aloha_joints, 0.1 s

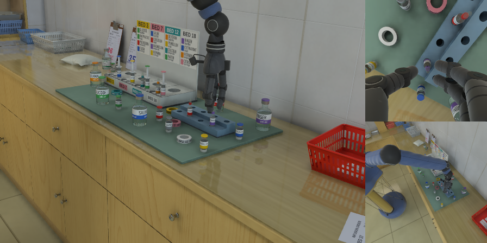R joints 25 122 -74 88 -45 29 86, 197 -1047 113, 0 -1 -100, 98 -21 1, 29, tips 0 -27 176, 15 25 178, -15 25 178. Torso joints 662. Base. Camera -1156 -1157 544, 93 14 -34, 17 -99 4
[0.438, 2.125, -1.289, 1.530, -0.789, 0.507, 1.503, 0.19, 0.000, -0.027, 0.176, 0.015, 0.025, 0.178, -0.015, 0.025, 0.178, 0.662, 0.000, 0.000, 0.000]

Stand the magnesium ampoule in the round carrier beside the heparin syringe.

[0.449, 2.095, -1.316, 1.524, -0.767, 0.481, 1.510, 0.14, 0.000, -0.023, 0.176, 0.015, 0.020, 0.178, -0.015, 0.020, 0.178, 0.662, 0.000, 0.000, 0.000]
